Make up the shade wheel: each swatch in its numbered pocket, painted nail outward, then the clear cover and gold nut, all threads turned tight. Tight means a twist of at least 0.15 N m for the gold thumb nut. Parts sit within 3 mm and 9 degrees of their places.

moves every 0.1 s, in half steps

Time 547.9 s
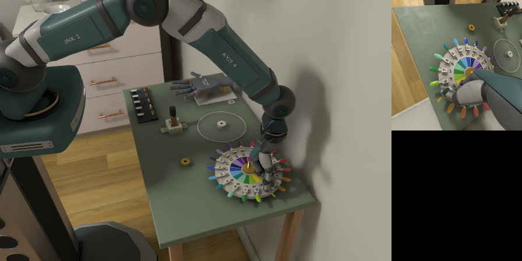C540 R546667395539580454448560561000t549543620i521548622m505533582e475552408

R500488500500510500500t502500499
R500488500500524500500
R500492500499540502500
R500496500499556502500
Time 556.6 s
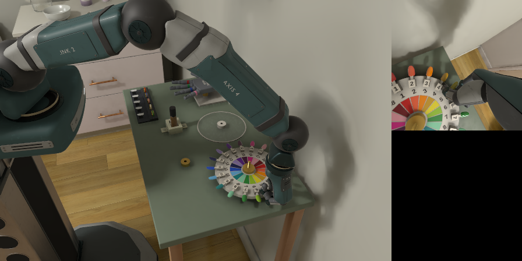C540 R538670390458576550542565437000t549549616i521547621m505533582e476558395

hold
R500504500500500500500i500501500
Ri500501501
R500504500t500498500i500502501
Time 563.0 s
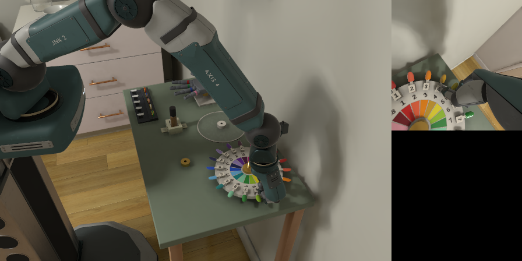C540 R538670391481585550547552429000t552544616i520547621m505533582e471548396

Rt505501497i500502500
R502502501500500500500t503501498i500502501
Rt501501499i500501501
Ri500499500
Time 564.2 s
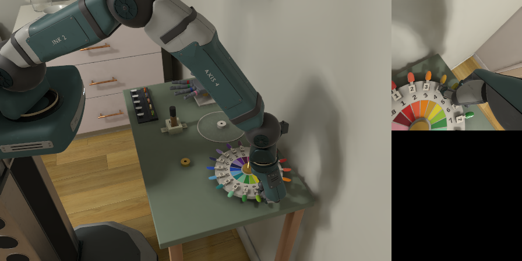C540 R538670391482585550547552429000t555545615i521546620m505533582e471547396

hold
Rt501501499
hold
Ri500502501
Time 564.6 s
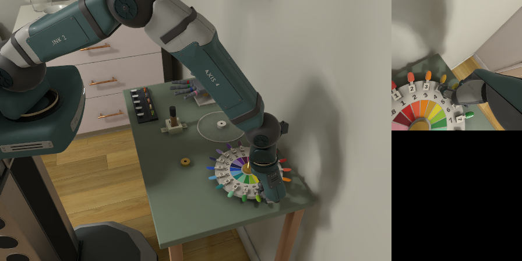C540 R538670391482585550547552429000t556545615i521546620m505533582e471548396

hold
Rt499500500i500501501
Rt495505500i500500501
hold
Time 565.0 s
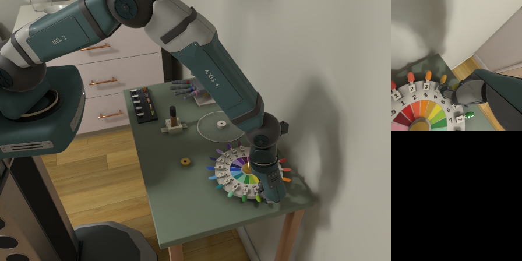C540 R538670391482585550547552429000t555545615i520546621m505533582e471548396

Rt495505500i500501501
Rt495504500i500502501
Rt496502500
hold
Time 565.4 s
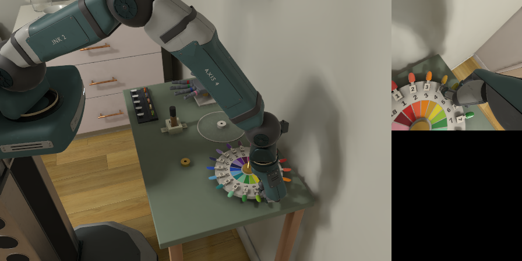C540 R538670391482585550547552429000t552546615i520547621m505533582e471547396

Rt498500500
Ri501502500
hold
Rt498501500
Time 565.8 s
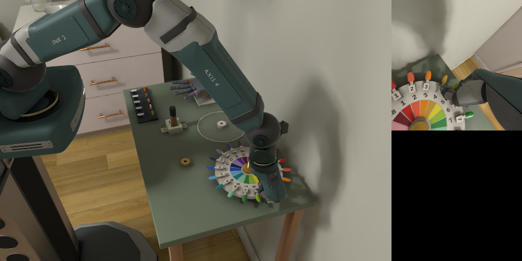C540 R538670391482585550547552429000t550546615i521547620m505533582e471547396

hold
hold
hold
hold
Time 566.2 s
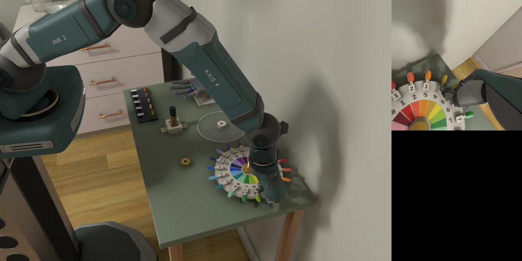C540 R538670391482585550547552429000t549547615i521547620m505533582e471548396

R502502501502500510500
R504504500503500519500
R504506500505500524500t499500500
R504508500506500527500
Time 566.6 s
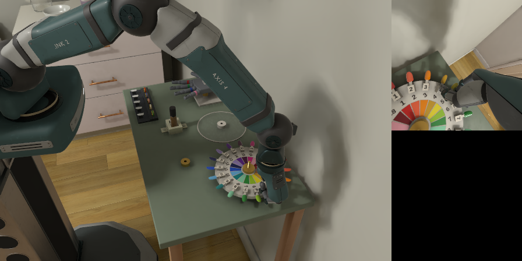C540 R538670390472580552540560430000t549545616i521548621m505533582e473551396

R502508501504498521500t499502500i500501501
R501510503503498512500t499504499
R498510504501500507500t499506498i499500500
Ri500499499
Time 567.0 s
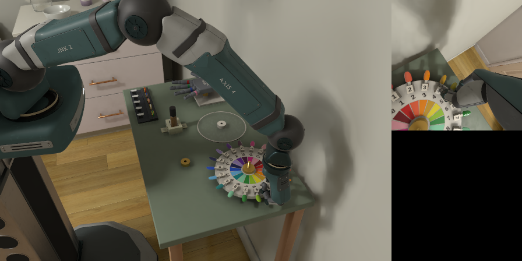C540 R538670390466577553536563431000t549543616i521548622m505533582e475556395

Rt499503499i500501500
Rt500502499
Rt500502500
hold
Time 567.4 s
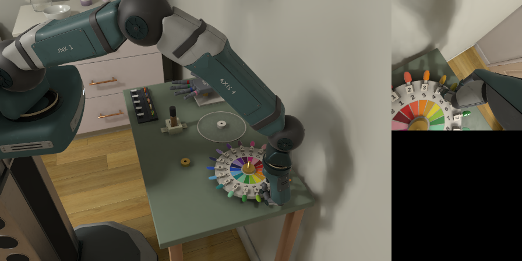C540 R538670390466577553536563431000t550543616i521549621m505533582e475556395

hold
hold
Rt499502499
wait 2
Rt500502500
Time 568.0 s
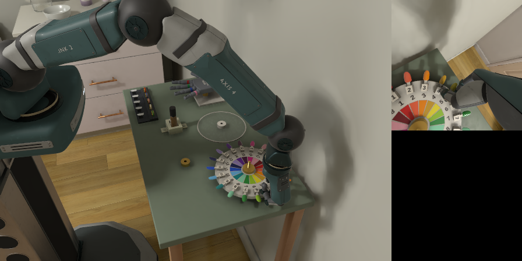C540 R538670390466577553536563431000t550542616i521549621m505533582e475556395

hold
Rt500501500i501501500
hold
hold
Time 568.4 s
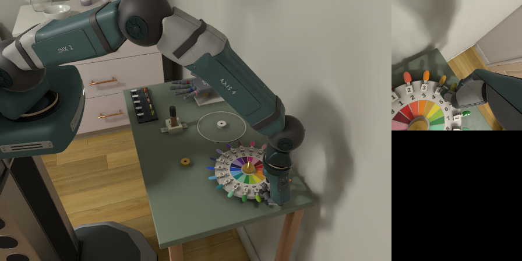C540 R538670390466577553536563431000t550542617i521549621m505533582e475556395

hold
R498504504i500501500
R499500502
R498498499
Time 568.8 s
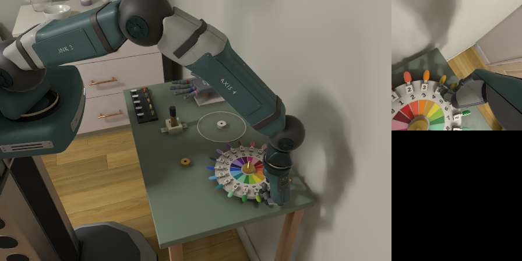C540 R538670390465577554535564431000t550543616i522550621m505533582e475556395

R496498498
R496494498500502500500i501501500
R498490499
R498484499
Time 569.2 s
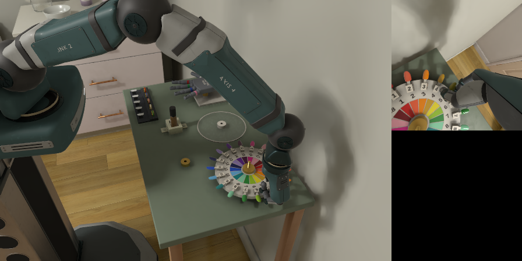C540 R538668390466577554535564431000t550543616i522551621m505533582e475555395

R495478502
R485472504
R473466508
R459468513
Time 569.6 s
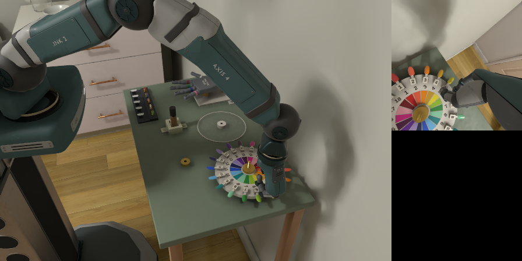C540 R534662391466577554535563431000t550543616i523551621m505533582e472548396

R452472514
R455478513501498503500
R459484513
R472490509500498500500
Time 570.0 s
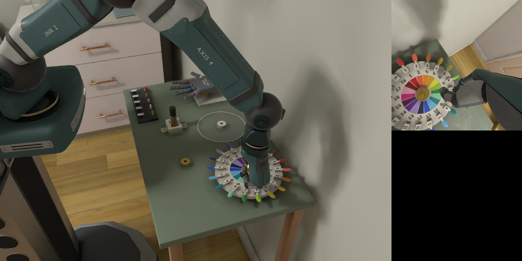C540 R524658394465577554535564431000t550543616i523551621m505533582e466539397

R480494506
hold
R495500502
hold
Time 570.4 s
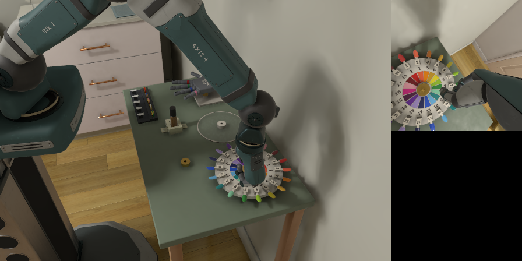C540 R522657394465577553535564431000t550543616i523551621m505533582e465537398

hold
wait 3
R499492502500498500500t472477508i500523504m499528537
R500486509501494498500t472475508m499534540
R498486530499484493500t476480506
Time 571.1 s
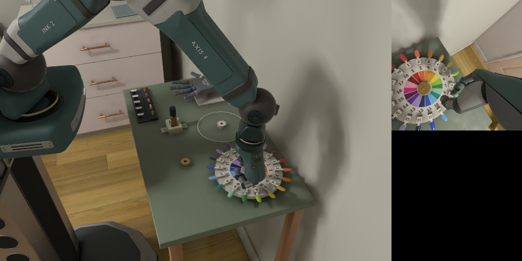C540 R522656395465577553536564432004t537533622i523562624m505542604e464536398

R496488553498472486500t486492501i498507501m499520510
R494492578496460479500t491498500m500511505
R492494597496448474500
R490498618494438469500m500504502
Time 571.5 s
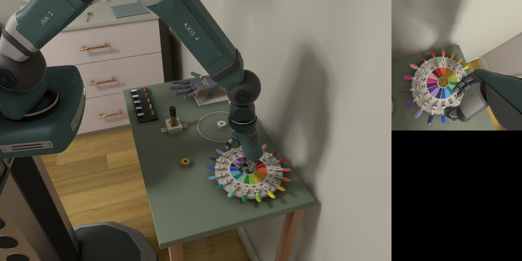C540 R521654407463582543559557442038t516520624i521574626m504572624e460530407

R488500630493430466500
R486502640492426464500
R485502644493424462500
R482506645492426459500
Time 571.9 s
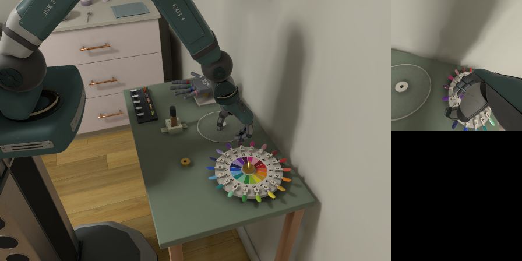C540 R519655433468593520591535480040t515520624i521574626m504574625e455525421

R482512645492428459500
R482520634493436462500
R483530617493444466500
R487546584495462476500
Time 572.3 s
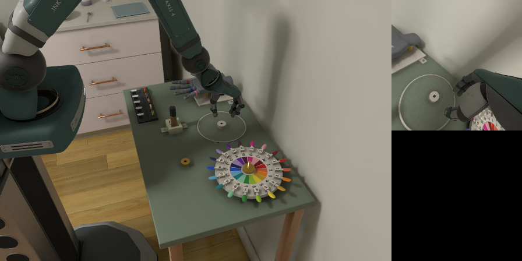C540 R517659463493600501595506532040t515520624i521574626m504574625e454528434

R493556551500478485500
R496550524
R496536509501498498500
R498520504
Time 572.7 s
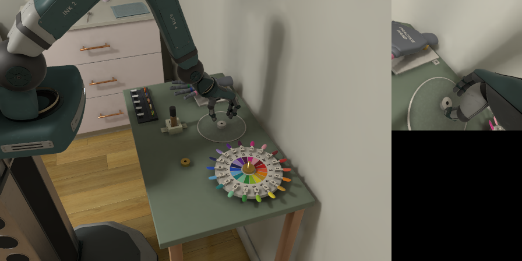C540 R516669469500600500591500541040t515520624i521574626m504574625e459535440

R500510500
R500504500500500500500
hold
hold
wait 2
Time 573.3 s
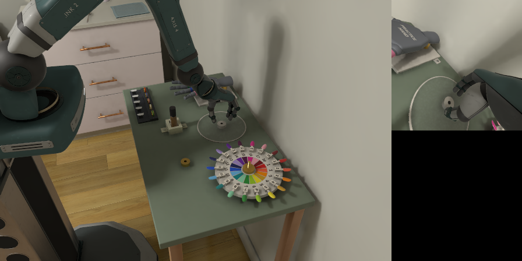C540 R516670470500600500591500541040t515520624i521574626m504574625e460536440

R500504500
R500510500
R500518500
R501522498
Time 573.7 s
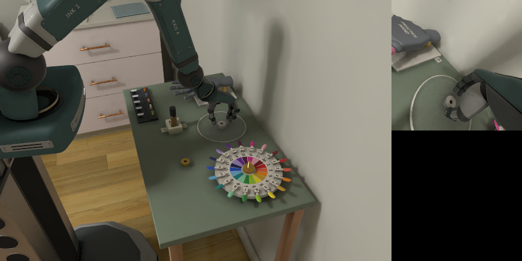C540 R516672470500600500591500541040t515520624i521574626m504574625e461538441

R501522498
R500516500
R500510500
R500506500
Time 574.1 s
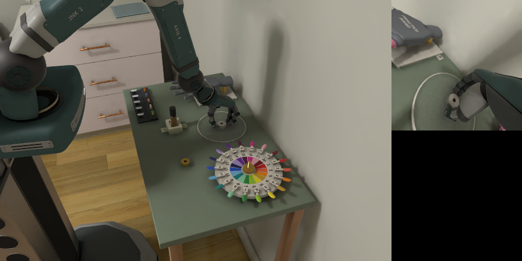C540 R516676470500600500591500541039t515520624i521574626m504574625e463541441

hold
hold
Rt500505500i500495500m500495500
hold
Rt500505500i500494500m500495500
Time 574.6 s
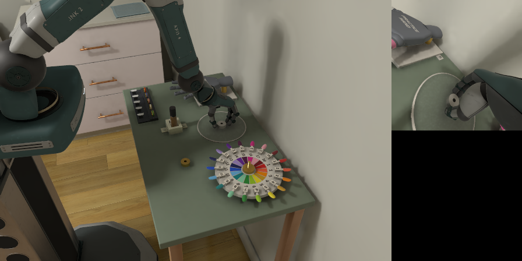C540 R516676470500600500591500541033t515522624i521571626m504570625e463541441

Rt500505500i500494500m500495500
Ri500494500m500495500
Rt500504500i500493500m500495500
Rt500499500i500492499m500495500
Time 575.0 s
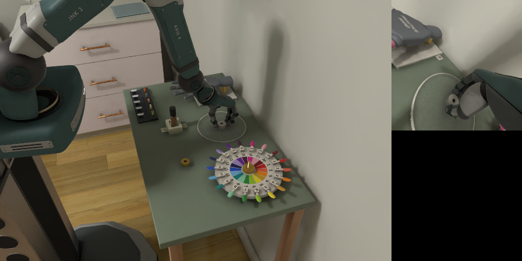C540 R516675470501600501591499541026t515525625i521567626m504565626e463541441

Ri500491499m500494500
Ri500494499m500499499
Rt501508499i500496499m500499499
Rt501514497i500494498m500498498
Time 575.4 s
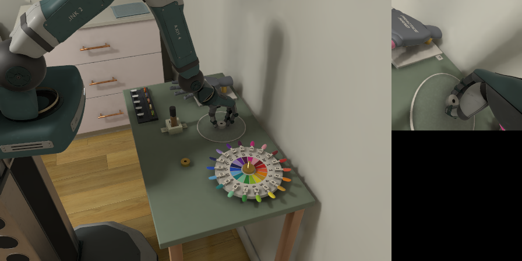C540 R516675470500600501591499541024t515524625i521564626m504563625e463541441

Rt501517496i500492497m500496498
Ri499490497
Rm500495499
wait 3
R500494500
R499482497
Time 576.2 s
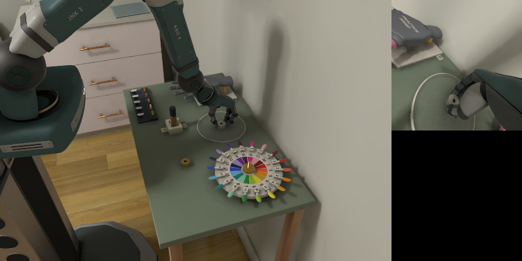C540 R516675470500600500591500541022t515526624i521564626m504563626e463540441

R502462496
R502446490500502500500
R510436467500508500500
R518438436500514500500
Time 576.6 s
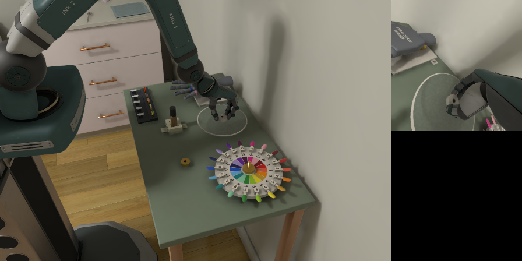C540 R517665467500600500592500539022t515526624i521564626m504563626e458533437

R528452403500522500500
R533470381500526500500
R538482368499530502500
R538488364499530502500
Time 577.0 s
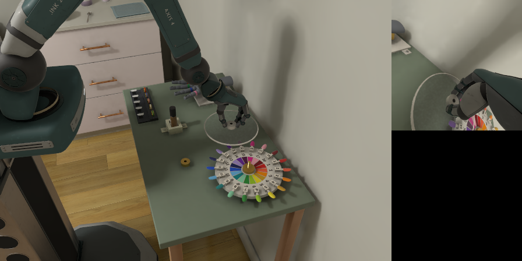C540 R523658444500600501598500521022t515526624i521564626m504563626e456527425

R538492370500528500500
R533496381498526499500
R527498400498520499500
R522502420498516499500
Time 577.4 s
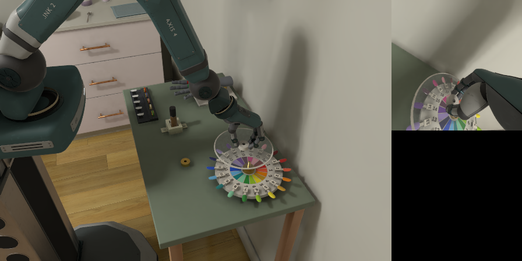C540 R530656420500600500600500503022t515526624i521564626m504563626e458527414

R516506444500512500500
R510508463500508500500
R504506480
R501504492
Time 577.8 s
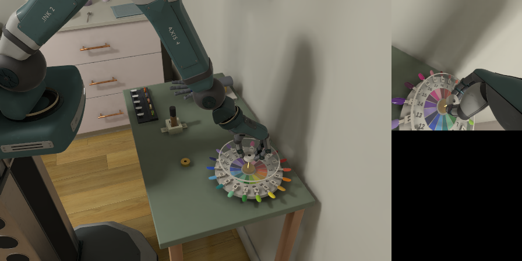C540 R532658412500600501600500497022t515526624i521564626m504563626e459529410

hold
hold
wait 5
R500500500
R500502500
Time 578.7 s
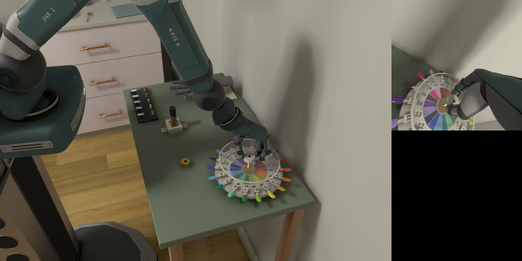C540 R532658412500600500600500497022t515526624i521564626m504563626e460529410

R503506499
R503510499
R500512500
R498510499
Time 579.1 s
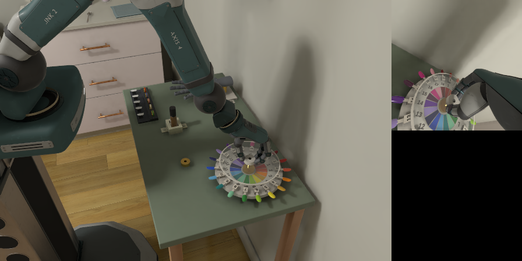C540 R533660412500600500600500497022t515526624i521564626m504563626e461530410

hold
hold
R500500500
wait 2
R500502500
R500508500
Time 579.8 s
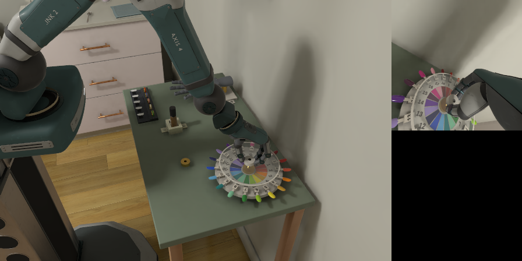C540 R532661412500600500600500497022t515526624i521564626m504563626e462531410

R500516500
R500520500
R500516500
R500510500
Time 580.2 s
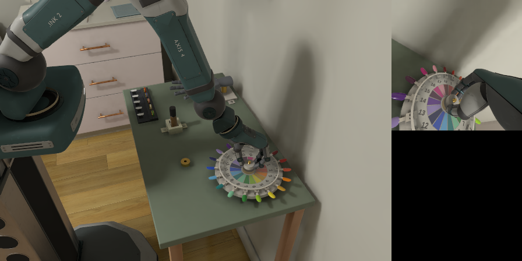C540 R532665412500600500600500497022t515526624i521564626m504563626e464534410

R500506500
hold
R500500500
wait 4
Rt501507499i500495499m500497499
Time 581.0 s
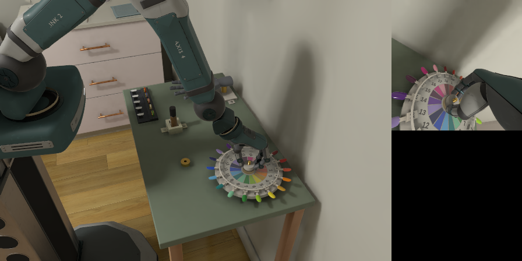C540 R532666412500600500600500497022t515526624i521564626m504563626e464534410

Rt499500500i500499500m500499500
Rt500498500i500502500m500502500
Rt500496500i500504500m500505500
Rt500492499i500512499m500512499
